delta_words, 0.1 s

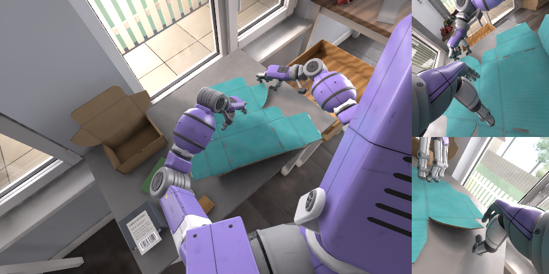R 157 770 624, -35 92 18, -82 -39 41, 22, tips 16 21 106, 17 72 107, 6 44 74, -10 40 66. L 11 734 437, -8 99 -7, -74 -11 -67, 96, tips 15 12 123, 21 -106 124, 4 -106 126, -13 -107 122. Base. Camera 795, -13 89 44, 99 14 0

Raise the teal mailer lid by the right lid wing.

R left 2 down 8 away 6 tipaway 2 cw 4 tipleft 4 close 2t500499500i500499500m500500501r500501500 L left 8 down 2 near 46 cw 8t500500500i500500500m500500500r500500500 B500500500
